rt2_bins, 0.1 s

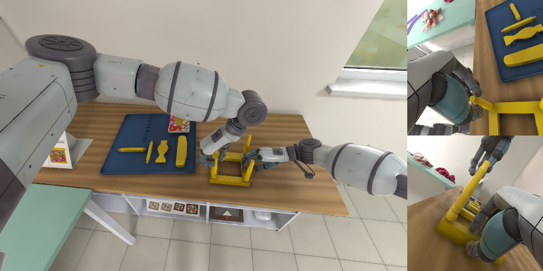R 631 -152 35, 0 57 -82, -2 82 57, 19, tips 21 38 153, 30 77 154, 5 78 155. L 570 2 160, 7 -15 -99, 41 -90 16, 17, tips 21 -39 153, 33 -76 155, 9 -78 154. Base. Head 6 46. Camera 183 9 686, 69 7 -72, 10 -99 0

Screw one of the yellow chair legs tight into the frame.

0 128 128 128 128 128 128 247 128 128 128 128 128 128 128 128 128 128 128 128 128 128 128 218 128 128 128 128 128 128 127 129 128 128 128 128 128 128
